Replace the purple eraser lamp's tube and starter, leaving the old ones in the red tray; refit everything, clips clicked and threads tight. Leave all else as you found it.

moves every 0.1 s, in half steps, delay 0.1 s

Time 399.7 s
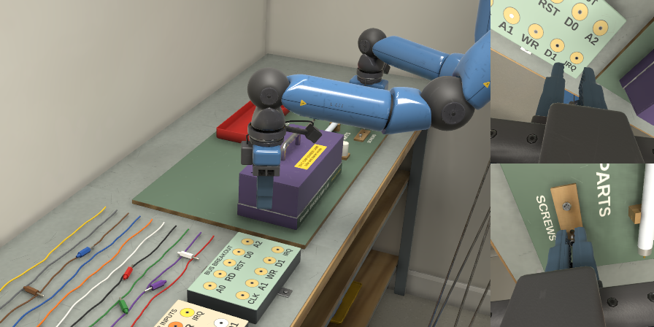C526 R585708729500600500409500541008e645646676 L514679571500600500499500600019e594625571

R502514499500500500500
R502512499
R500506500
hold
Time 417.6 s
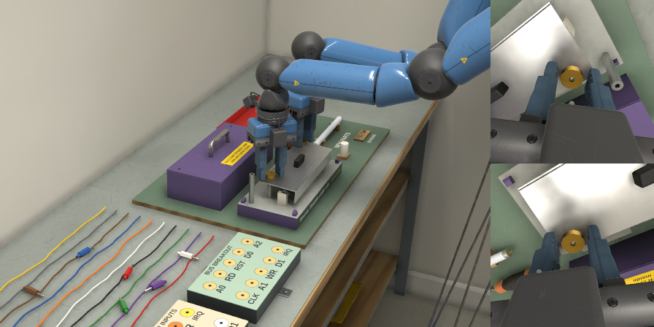C526 R539691666500600500431500427034e617643676 L519691623500600500405500469033e593620594

R502500499500610500500 L500500500500610500500
R502498499500612500500 L500498500500612500500
R500498500500614500500 L500498500500612500500
R500500500500614500500 L502500499500614500500
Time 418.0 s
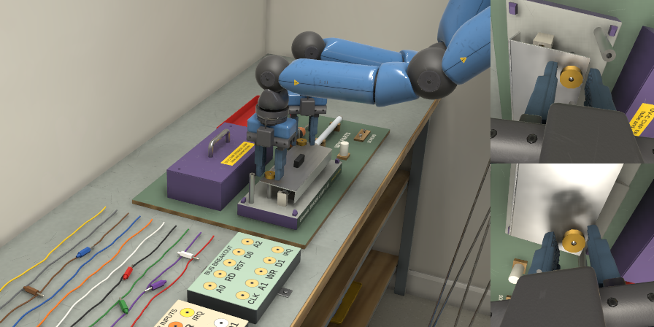C526 R539691666500600500400500502034e617643676 L519691623500600500413500549033e592620595

R500500500500614500500 L500500500500614500500
R500500500500614500500 L500500500502614499500
R500500500500614500500 L501500502502614499500
R500500500500612500500 L500498500500614500500
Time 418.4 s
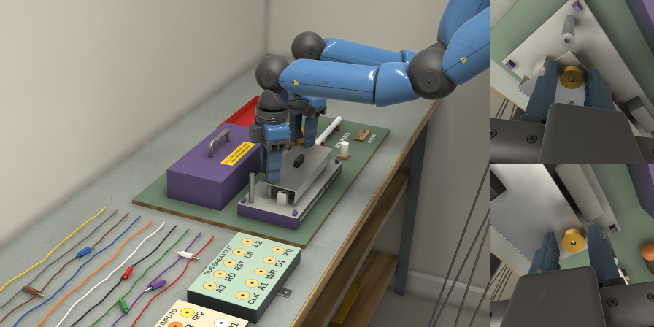C526 R538691666500600500437500578034e617643676 L519691623500600500482500598033e592620595

R500498500500612500500 L500498500500614500500
R500498500498614501500 L502500499500612500500
R500500500498614501500 L502500499500612500500
R501500502500614500500 L500500500500614500500
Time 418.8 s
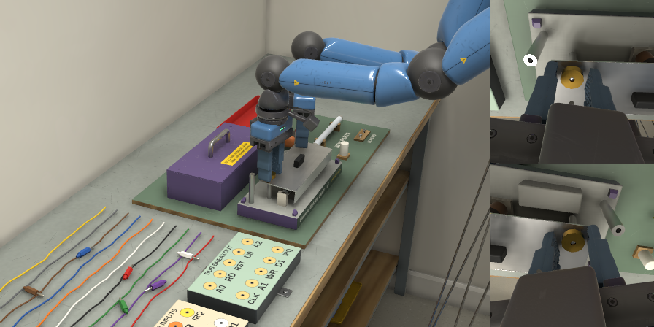C526 R538691666499600500519500598034e617643676 L519691622500600500563500578033e593620594

R500500500500614500500 L500500500500614500500
R502500499500612500500 L501500502500612500500
R502500499500612500500 L501500502502614499500
R500500500498614501500 L500498500502614499500
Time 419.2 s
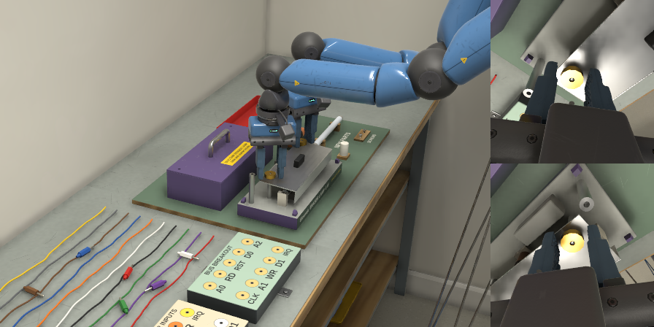C526 R539691666500600500587500548034e617643676 L519691623500600500600500501033e593620595

R500498500498614501500 L499498498500612500500
R501498502500614500500 L500500500500614500500
R500500500500614500500 L501500502500614500500
R500500500500612500500 L500498500501614502500
